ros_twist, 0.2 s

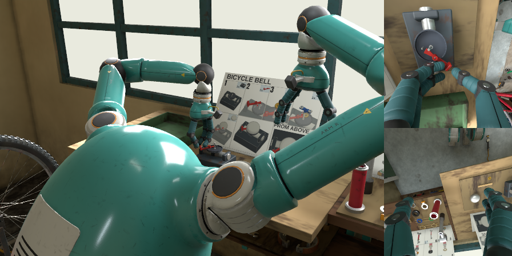R 404 -172 282, 0 0 -100, 0 100 0, 126, tips 0 -75 146, 12 74 147, -12 74 147. L 453 254 95, -9 1 -100, -99 -4 9, 11, tips 0 15 146, 12 -14 146, -12 -13 146. Base. Camera -365 -621 603, 63 70 -35, 74 -68 -3

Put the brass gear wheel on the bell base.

right_twist: {linear: {x: 0.000, y: 0.000, z: 0.000}, angular: {x: 0.00, y: 0.00, z: 0.00}}
right_gripper: {position: 0.126}
right_thumb: {thumb_x: 0.000, thumb_y: 0.000, thumb_z: 0.000}
right_index: {index_x: 0.000, index_y: 0.000, index_z: 0.000}
right_middle: {middle_x: 0.000, middle_y: 0.000, middle_z: 0.000}
left_twist: {linear: {x: 0.000, y: 0.000, z: 0.017}, angular: {x: 0.00, y: 0.00, z: 0.00}}
left_gripper: {position: 0.012}
left_thumb: {thumb_x: 0.000, thumb_y: 0.000, thumb_z: 0.000}
left_index: {index_x: 0.000, index_y: 0.000, index_z: 0.000}
left_middle: {middle_x: 0.000, middle_y: 0.000, middle_z: 0.000}
cmd_vel: {linear: {x: 0.000, y: 0.000}, angular: {z: 0.00}}
